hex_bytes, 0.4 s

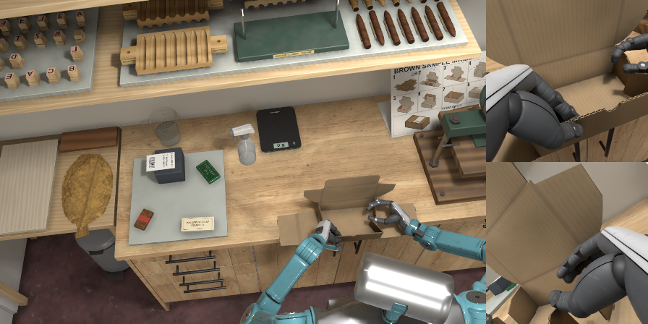R 336 1603 766, -99 11 0, -2 -15 99, 19, tips 16 31 124, 21 64 125, 8 66 125. L 209 1615 684, 57 82 4, 6 0 -100, 0, tips 15 -38 124, 21 -49 125, 5 -51 125. Base. Camera 1676, -7 84 53, 100 8 0

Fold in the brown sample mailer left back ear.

8C983B7CA8C8819975CAC800800800800800800800800800800800800800800800FFF800800800800800800800800800800800800
